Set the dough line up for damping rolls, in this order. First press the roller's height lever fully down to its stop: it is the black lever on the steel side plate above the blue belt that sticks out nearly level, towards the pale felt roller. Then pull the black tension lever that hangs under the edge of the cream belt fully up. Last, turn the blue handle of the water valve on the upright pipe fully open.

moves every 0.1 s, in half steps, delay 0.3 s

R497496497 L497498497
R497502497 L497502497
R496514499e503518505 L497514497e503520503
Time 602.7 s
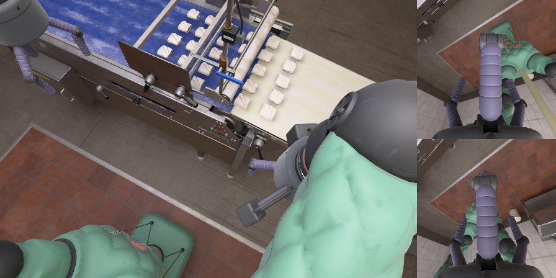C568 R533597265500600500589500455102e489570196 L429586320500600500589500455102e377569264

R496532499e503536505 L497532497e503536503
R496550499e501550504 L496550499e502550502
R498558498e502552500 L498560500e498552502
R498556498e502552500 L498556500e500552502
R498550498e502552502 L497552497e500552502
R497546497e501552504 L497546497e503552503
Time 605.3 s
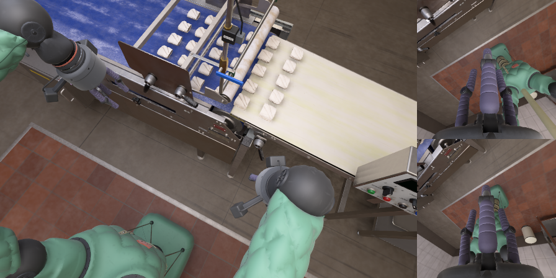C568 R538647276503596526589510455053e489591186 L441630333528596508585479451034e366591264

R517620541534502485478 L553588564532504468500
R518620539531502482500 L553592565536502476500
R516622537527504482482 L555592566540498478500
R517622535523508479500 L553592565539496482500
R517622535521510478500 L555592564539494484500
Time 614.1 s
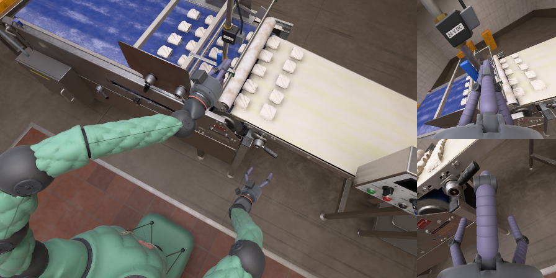C568 R568767308557531576580500440102e525667228 L515636365552501585585501448002e407609275

L470484516
L477484503
L478484481500494498540
R494492499 L475484449502496498540
L464486416502496498540
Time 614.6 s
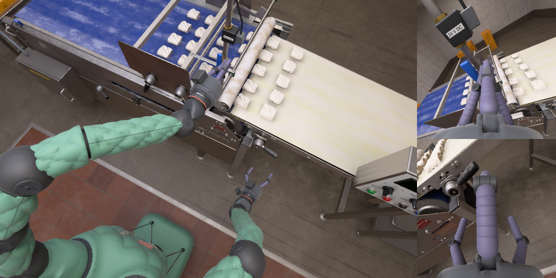C568 R569767309557531576580500440102e525667228 L515636365552501585585500448002e407609275

R495494495e509504504 L457492392502498498540
R499496494 L459500384500498500540e471458456
R503500497 L468504398500500502540
R504500499 L471506421498500502540
L472502444498500500540
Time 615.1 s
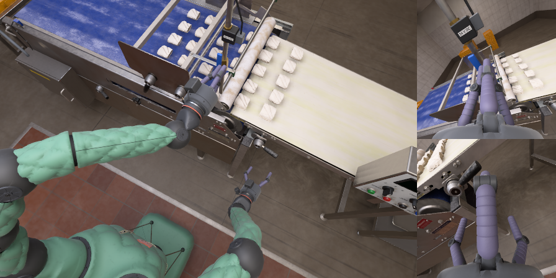C568 R567766309557530576580499440102e525667228 L509634355550499586586500450014e403604269

L476500464500500500534
L482500481
hold
L496498499
hold
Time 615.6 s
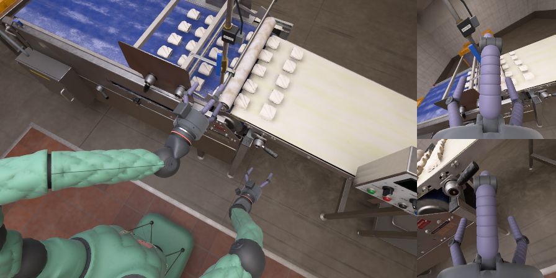C568 R568767308557531576580500440102e527667228 L504635338551500586586500449102e396598262

hold
hold
hold
hold
hold
